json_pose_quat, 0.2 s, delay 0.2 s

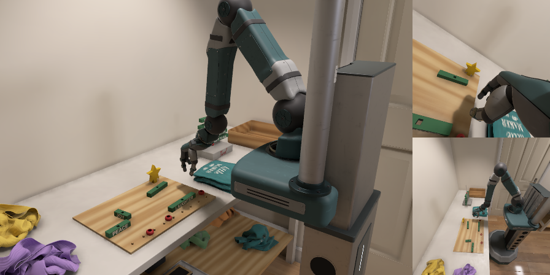R 464 -34 841, 4 9 -99, 97 -26 1, 14, tips 15 26 124, 16 67 125, 6 43 74. Base. Camera -283 837 1371, 57 -75 -33, -80 -61 0
{"arm": {"position": [0.464, -0.034, 0.841], "rotation": [0.026, -0.793, -0.607, -0.043], "gripper": 0.014, "thumb": [0.015, 0.026, 0.124], "index": [0.016, 0.067, 0.125], "middle": [0.006, 0.043, 0.074]}, "base": [0.000, 0.000, 0.000]}

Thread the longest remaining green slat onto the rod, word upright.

{"arm": {"position": [0.429, 0.049, 0.811], "rotation": [0.028, -0.718, -0.695, -0.031], "index": [0.015, 0.067, 0.125], "middle": [0.006, 0.043, 0.075]}}
